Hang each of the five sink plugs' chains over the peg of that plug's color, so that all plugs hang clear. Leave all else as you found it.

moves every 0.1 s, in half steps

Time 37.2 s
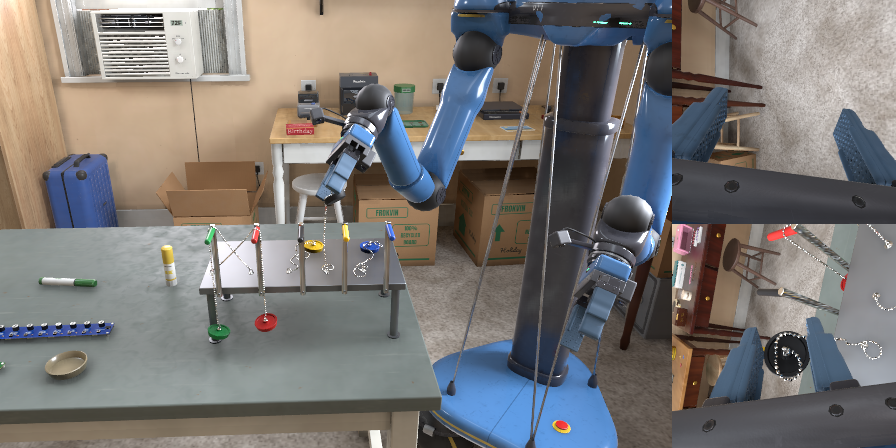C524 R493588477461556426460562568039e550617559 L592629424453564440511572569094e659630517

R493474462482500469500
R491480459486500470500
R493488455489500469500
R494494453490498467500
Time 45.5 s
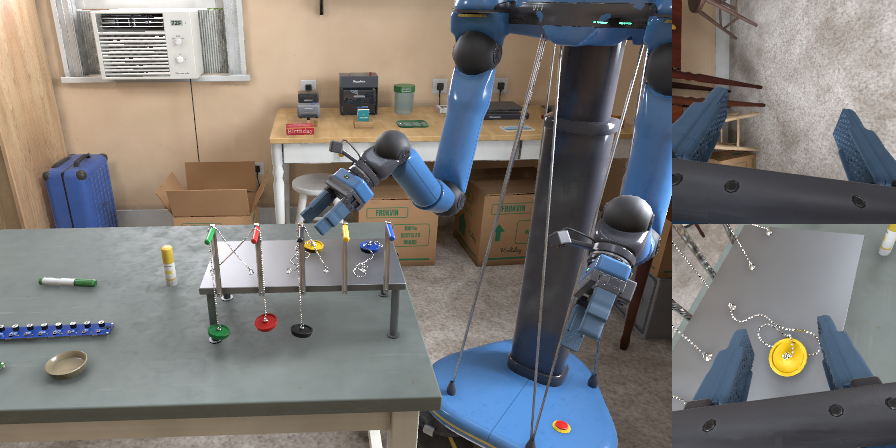C524 R484614502428558462453500588057e566627575 L592629424453564440511572569094e659630517

hold
hold
R500500500
hold
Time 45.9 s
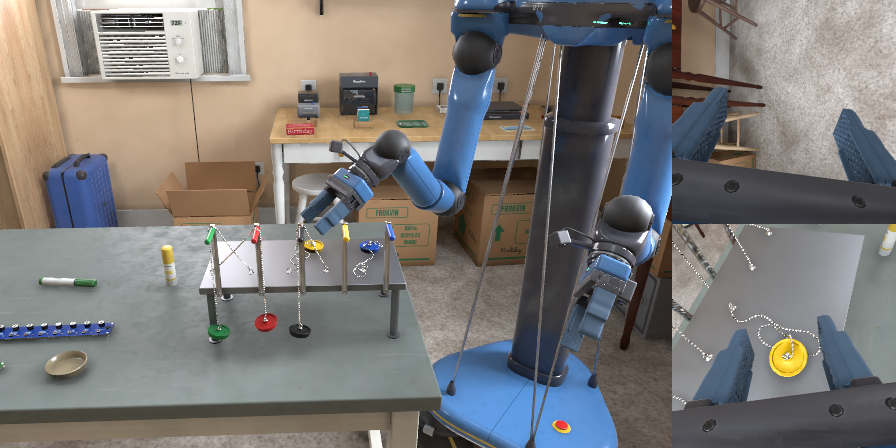C524 R484614502428558462453500588057e566627575 L592629424453564440511572569094e659630517

hold
R498508499
R497518498
R493532496
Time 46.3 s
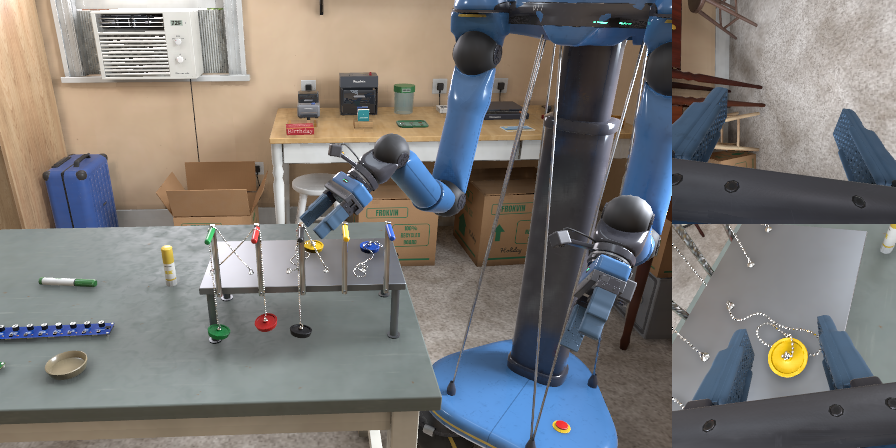C524 R483617501428558462453500588057e566627576 L592629424453564440511572569094e659630517

R492542495
R493536496
R497524498
R498510499
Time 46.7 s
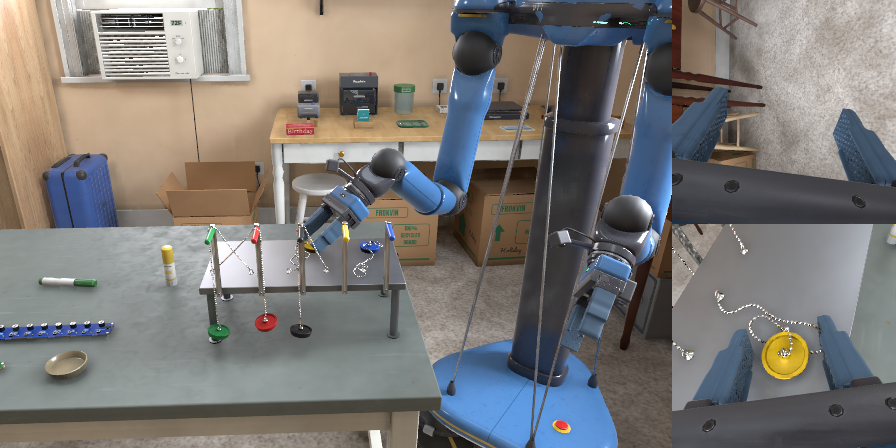C524 R482624501428558462453500588057e568628578 L592629424453564440511572569094e659630517

hold
R500500500
R500500500500500500480
hold
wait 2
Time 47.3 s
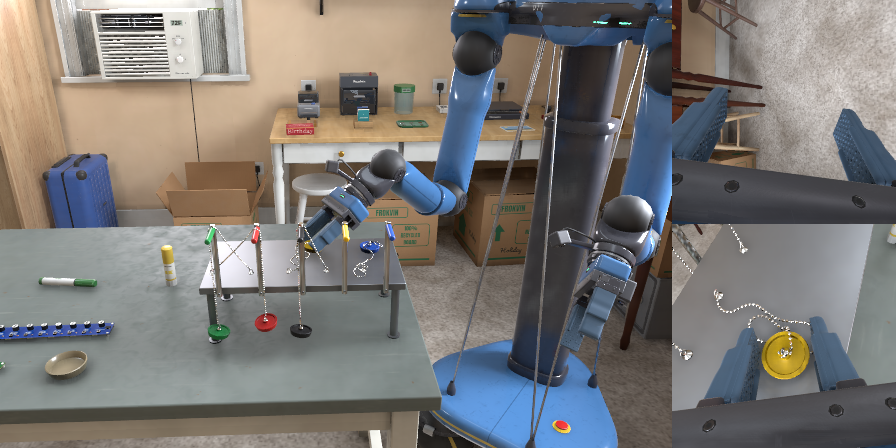C524 R482624501428558462453500588041e568628578 L592629424453564440511572569094e659630517

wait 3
R500500500500500500496
hold
hold
R502488501497498498500
R504474500493498496500
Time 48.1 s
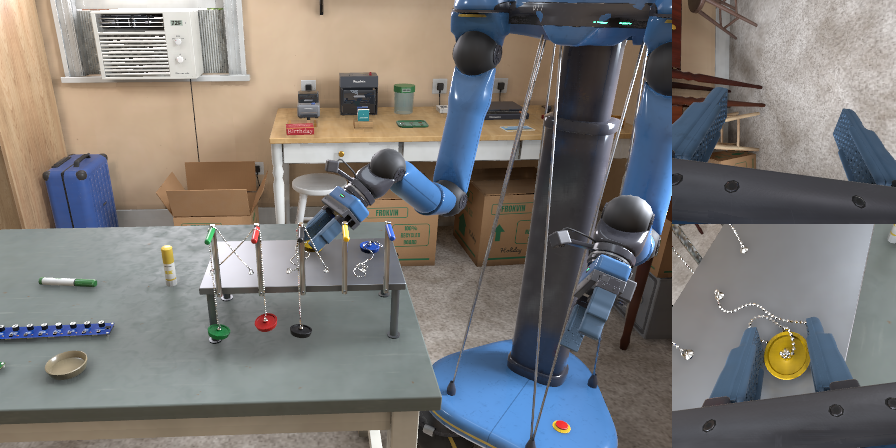C524 R482623500429558461453501588039e568628578 L592629424453564440511572569094e659630517

R507454497485498493500
R508434491479496491500
R510426480475494486500
R511428472475494484500
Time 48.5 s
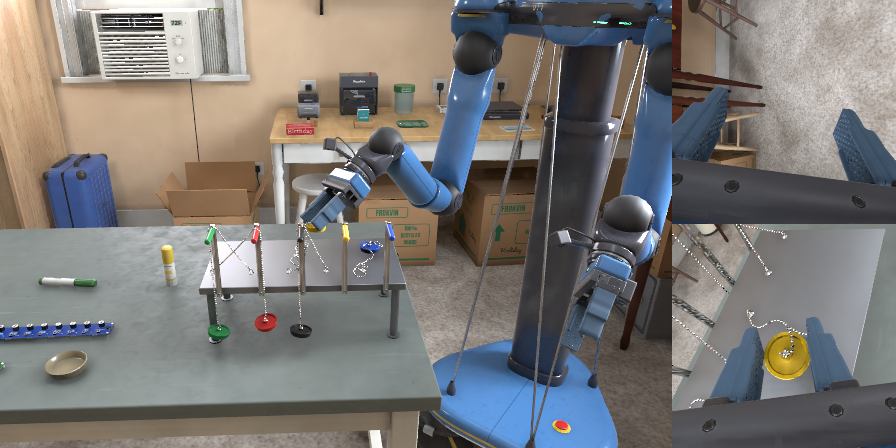C524 R484610498434557451451517585039e564626575 L592629424453564440511572569094e659630517

R506438468476494478500
R504450464479494474500
R506452458479494474500
R506450454477494473500
